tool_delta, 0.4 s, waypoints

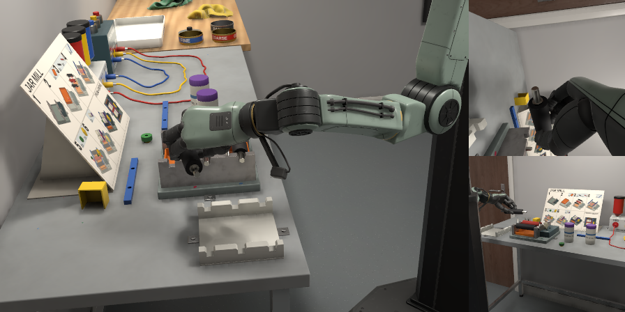R -116 503 1030, -39 62 68, -92 -30 -26, 26, tips 21 34 148, 31 79 150, 8 77 150, -14 52 68. Base. Camera 646, -2 45 89, 100 5 0

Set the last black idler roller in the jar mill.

R425512577524499485485t501534487i497480493m499484493r500499500 B500500500
